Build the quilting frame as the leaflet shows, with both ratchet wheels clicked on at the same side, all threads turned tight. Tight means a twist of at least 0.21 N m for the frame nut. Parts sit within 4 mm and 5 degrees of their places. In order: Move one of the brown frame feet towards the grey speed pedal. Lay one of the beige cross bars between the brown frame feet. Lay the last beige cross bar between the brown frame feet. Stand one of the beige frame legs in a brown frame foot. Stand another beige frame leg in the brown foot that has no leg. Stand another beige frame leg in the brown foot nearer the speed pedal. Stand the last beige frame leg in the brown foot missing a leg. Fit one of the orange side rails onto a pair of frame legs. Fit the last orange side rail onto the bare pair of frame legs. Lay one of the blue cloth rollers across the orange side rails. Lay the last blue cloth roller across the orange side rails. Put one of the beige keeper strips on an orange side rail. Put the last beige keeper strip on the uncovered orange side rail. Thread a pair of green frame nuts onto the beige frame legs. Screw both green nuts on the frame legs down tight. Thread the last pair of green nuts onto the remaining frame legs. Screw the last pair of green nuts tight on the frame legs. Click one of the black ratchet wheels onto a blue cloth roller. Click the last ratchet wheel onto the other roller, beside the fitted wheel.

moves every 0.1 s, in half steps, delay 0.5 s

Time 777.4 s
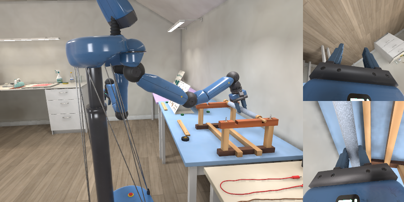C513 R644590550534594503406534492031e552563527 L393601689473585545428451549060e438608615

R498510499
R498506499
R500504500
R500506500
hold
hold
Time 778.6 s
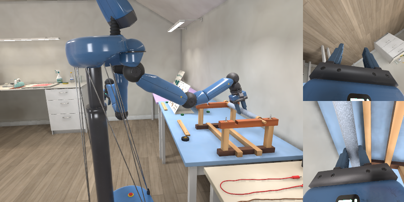C513 R644591550535594503406535492031e552563527 L392601689473585545428451549060e438608615

R498494499
R498478499
R500458500
R500452500502504501503
R497458500505510504500
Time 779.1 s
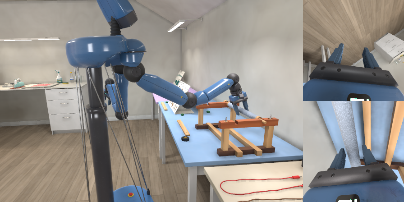C513 R644592550534594502406534492052e552563527 L393601689473585545428451549060e438608615

R496472502509520505500
R496484502513526505500
R494490501515530507500
R494492501514530508500
R495492503514530508500
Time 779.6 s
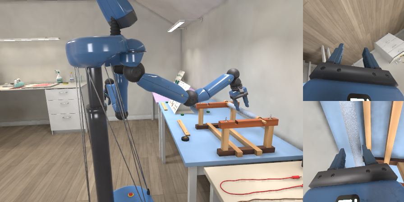C513 R644584550534594503406534495052e553560528 L393601689473585545428451549060e438608615

R495492503514530508500
R493492502514530508500
R495490503514530508500
R495490503514532508500
R495492503515532510500
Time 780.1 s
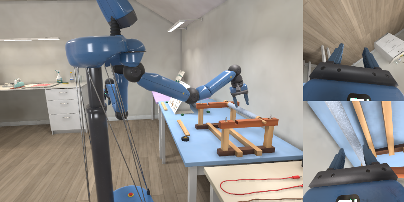C513 R643580550529596506406527523055e555557527 L393601689473585545428451549060e438608615

R495492503514530508500
R496490505514530508500
R496490505514530508500
R496490505513530510500
R495492503513530510500
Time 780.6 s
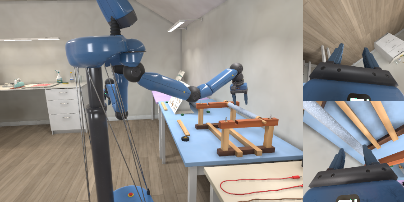C513 R641578552524597512417514553055e557554526 L393601689473585545428451549060e438608615

R496492505514530508500
R498490503514530508500
R498490503515530510500
R498490503514530511500
R498490506513530510500
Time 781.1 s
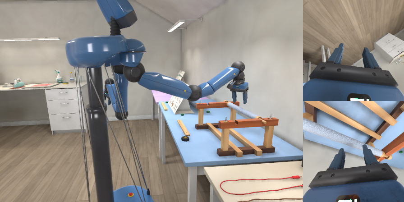C513 R640575553520596518435499576055e558552525 L393601689473585545428451549060e438608615

R498490506513530510500
R499490504513530510500
R499488504513530510500
R499490504515530510500
R500490503514528511500
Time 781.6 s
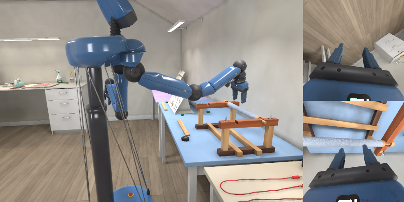C513 R639573554517595525461483591055e559551523 L393601689473585545428451549060e438608615

R500490503513528510500
R502490504513530510500
R500492503513528510500
R500492503509522507500
R500494503506514505500
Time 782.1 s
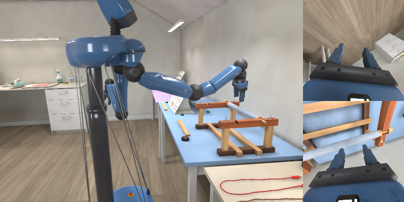C513 R639570555516593533491468594055e559551522 L393601689473585545428451549060e438608615

R500496500503508502500
R500498500
hold
hold
hold
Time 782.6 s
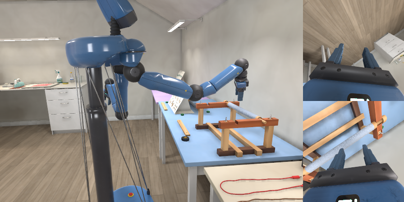C513 R639568556517591538517459590055e560551521 L393601689473585545428451549060e438608615

B502500504
B507500512
B512501521
B517502529
B521502536
B525502543
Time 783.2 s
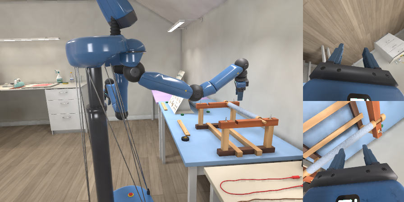C513 R640568556517591538519459589055e560551520 L392601689473585545428451549060e438608615

B528503549
B531504554
B533504558
B535504562
B536504565
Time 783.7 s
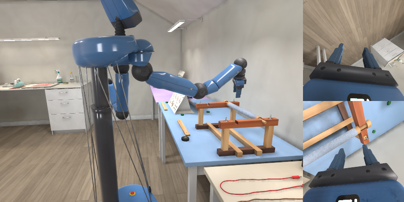C513 R646568581513591540510458590055e568551534 L386601686468585542423451541060e439608617

B537504566
B537505565
B537505564
B535504562
B533504559
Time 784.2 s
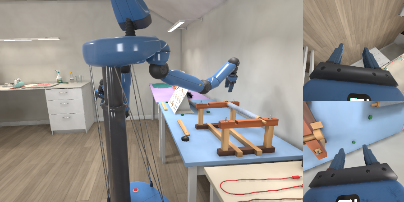C513 R650568634504591542489458590055e584551570 L373601679460585534416451523060e440608624

B531504555
B528503550
B524502544
B521502537
B517501530
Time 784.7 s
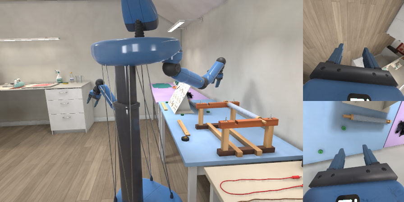C513 R641568693493591542467459585055e593551615 L361601669453585523413451501060e440608631

B512501522
B507500513
B503500505
hold
hold
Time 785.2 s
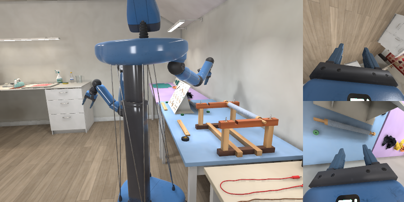C513 R625568732486591540453459578055e592551648 L354601660449585514414451486060e438608636

hold
hold
hold
R498506502500506504500
R496510502501514508500
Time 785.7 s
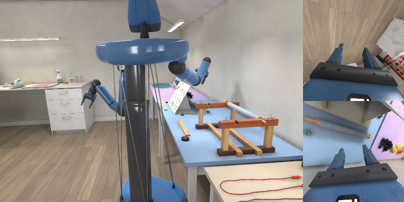C513 R622568738485591539451459576055e590551657 L353601657449585512414451483060e438608637

R496516502500522514500
R494522503500526518500
R495526505500530518500
R495524507500530518500
R495524507502530518500
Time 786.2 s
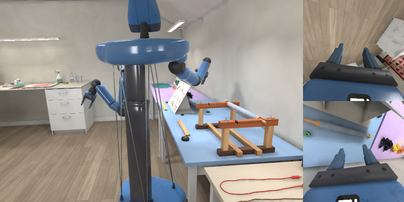C513 R621569739485590540454457578055e590552656 L353601658449585512414451483060e438608637

R495524507502530518500
R495522507500530518500
R495524505500530518500
R495524505502530520500
R495524507502528520500
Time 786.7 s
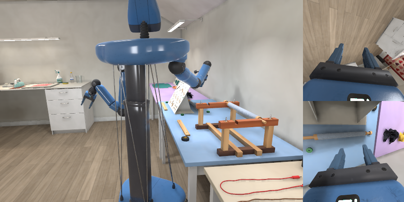C513 R620575740481587545484452586055e590556654 L353601658449585512414451483060e438608637

R495524507500528518500
R495524507500530518500
R495522507500530518500
R495524505500530520500
R495524505502530520500
